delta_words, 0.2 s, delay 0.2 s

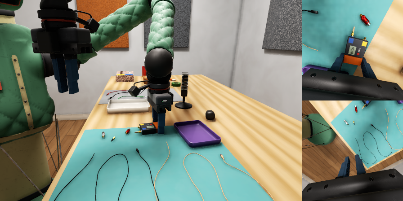R -183 97 395, -1 100 0, 95 0 -31, 18. L 23 272 560, 0 100 0, -26 0 97, 49. Camera 285, 0 31 95, 100 0 0

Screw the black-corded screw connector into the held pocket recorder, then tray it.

R right 33 down 16 away 47 tipaway 1 cw 1 L right 12 up 62 away 12 ccw 3 tipleft 2 close 9
